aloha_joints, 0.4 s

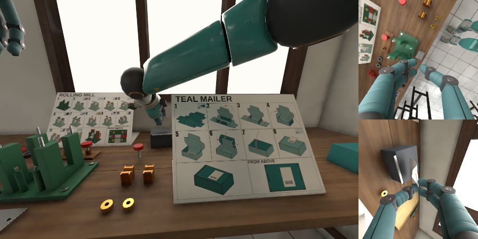R joints 101 13 -93 58 -142 68 -91, 700 36 172, 84 -16 -52, 54 5 84, 0, tips 0 -8 145, 12 7 146, -12 6 146. L joints 118 79 -85 93 -67 99 -117, 462 299 361, 3 1 -100, -92 -39 -3, 4, tips 0 11 146, 12 -10 147, -12 -10 146. Torso joints 477. Base. Head -4 14. Camera 201 -6 281, 97 -7 -24, -7 -100 0
[2.064, 1.371, -1.490, 1.627, -1.175, 1.727, -2.034, 0.03, 0.000, 0.011, 0.146, 0.012, -0.010, 0.147, -0.012, -0.010, 0.146, 1.759, 0.232, -1.631, 1.018, -2.474, 1.187, -1.588, 0.00, 0.000, -0.008, 0.145, 0.012, 0.007, 0.146, -0.012, 0.006, 0.146, 0.477, 0.000, 0.000, 0.000, -0.068, 0.245]

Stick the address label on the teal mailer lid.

[2.064, 1.371, -1.490, 1.627, -1.175, 1.727, -2.034, 0.03, 0.000, 0.012, 0.146, 0.012, -0.010, 0.147, -0.012, -0.010, 0.147, 1.876, 0.300, -1.576, 1.127, -2.379, 1.282, -1.642, 0.00, 0.000, -0.005, 0.144, 0.012, 0.005, 0.145, -0.012, 0.004, 0.145, 0.477, 0.000, 0.000, 0.000, -0.068, 0.245]
